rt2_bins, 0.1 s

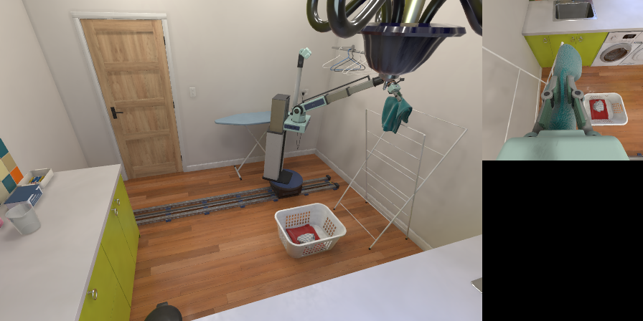R 870 -297 1470, 53 -63 -58, -77 -64 0, 13. Base. Camera 442 -2489 1997, -34 78 -52, 91 41 1

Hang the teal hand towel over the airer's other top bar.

0 138 137 120 128 128 128 234 128 128 128
